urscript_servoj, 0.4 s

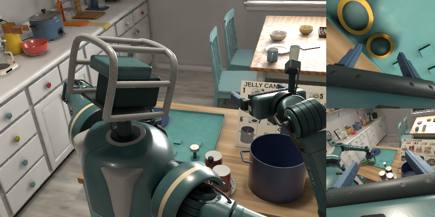R joints 67 64 6 124 -57 78 11, 291 -205 1454, 45 86 -24, 89 -46 1, 110. L joints 83 79 -106 103 -97 68 99, 385 429 928, 1 0 -100, 96 -28 0, 84. Torso joints 489. Base. Camera -344 -677 1876, 51 69 -51, 78 -63 -8
servoj([1.1670, 1.1135, 0.1120, 2.1709, -1.0022, 1.3687, 0.1967]) # right
rq_move(0) # right
servoj([1.4570, 1.3844, -1.8573, 1.8016, -1.6923, 1.1847, 1.7300]) # left
rq_move(60) # left
set_torso([0.489])
set_base([0.000, 0.000, 0.0000])

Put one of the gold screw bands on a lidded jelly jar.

servoj([1.1596, 1.1135, 0.1173, 2.1729, -1.0021, 1.3683, 0.1952]) # right
servoj([1.4515, 1.3379, -1.9531, 1.7530, -1.6936, 1.0842, 1.7351]) # left
set_torso([0.490])
set_base([0.000, 0.000, 0.0001])
